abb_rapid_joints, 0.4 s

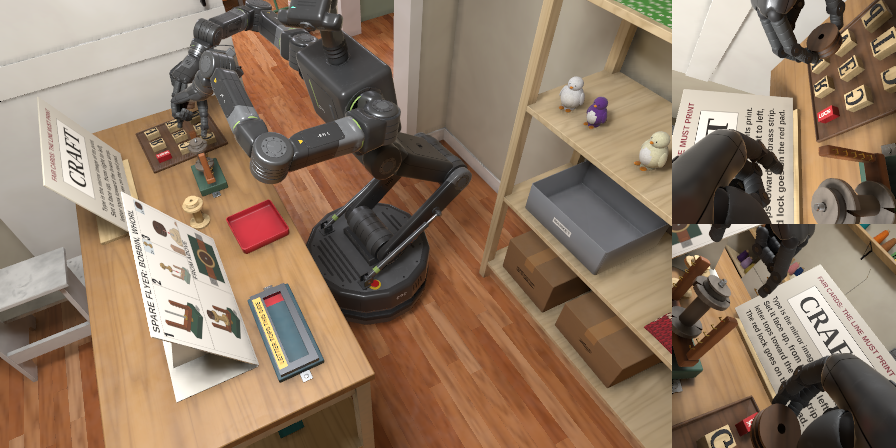R joints 112 89 -82 130 86 -52 8, 455 -295 983, 36 3 -93, 77 56 31, 36, tips 14 21 124, 24 73 125, 6 71 125, -10 43 56, -22 42 51. L joints 109 8 -70 98 65 -86 18, 495 -97 1022, 37 20 -91, -48 88 0, 53, tips 15 0 124, 15 -93 126, 6 -44 74, -10 -40 66, -22 -39 60. Torso joints 174. Base. Camera 630 1116 1852, -27 -60 -75, -87 49 -8
T_ROB_R: MoveAbsJ [112.3,89.2,-81.9,129.7,85.5,-51.6,8.3], vmax, fine, tool0;
T_ROB_R: g_MoveTo 35.9;
T_ROB_R: Set_thumb [14.4,21.0,124.3];
T_ROB_R: Set_index [23.8,72.5,125.3];
T_ROB_R: Set_middle [6.3,71.3,125.3];
T_ROB_R: Set_ring [-10.4,42.5,56.3];
T_ROB_R: Set_little [-21.8,41.9,51.3];
T_ROB_L: MoveAbsJ [108.7,7.7,-69.6,97.7,64.9,-86.2,18.3], vmax, fine, tool0;
T_ROB_L: g_MoveTo 52.9;
T_ROB_L: Set_thumb [14.8,-0.3,124.4];
T_ROB_L: Set_index [14.6,-92.9,125.7];
T_ROB_L: Set_middle [6.2,-43.6,74.5];
T_ROB_L: Set_ring [-9.9,-40.1,65.9];
T_ROB_L: Set_little [-21.6,-39.0,59.6];
Set_torso [174.0];
Set_base [0.0,0.0,0.0];

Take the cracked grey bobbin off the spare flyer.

T_ROB_R: g_MoveTo 20.4;
T_ROB_R: Set_thumb [16.4,39.1,120.3];
T_ROB_R: Set_index [22.4,61.8,123.2];
T_ROB_R: Set_middle [6.2,63.1,123.0];
T_ROB_R: Set_ring [-10.6,42.6,56.0];
T_ROB_R: Set_little [-21.1,41.0,51.9];
T_ROB_L: MoveAbsJ [105.8,8.6,-71.5,100.4,62.1,-84.9,19.9], vmax, fine, tool0;
T_ROB_L: g_MoveTo 50.1;
T_ROB_L: Set_thumb [14.7,-3.4,124.5];
T_ROB_L: Set_index [15.1,-92.1,125.9];
T_ROB_L: Set_middle [6.2,-43.6,73.5];
T_ROB_L: Set_ring [-10.0,-39.5,66.0];
T_ROB_L: Set_little [-21.5,-39.0,59.9];
Set_base [0.1,0.0,0.0];
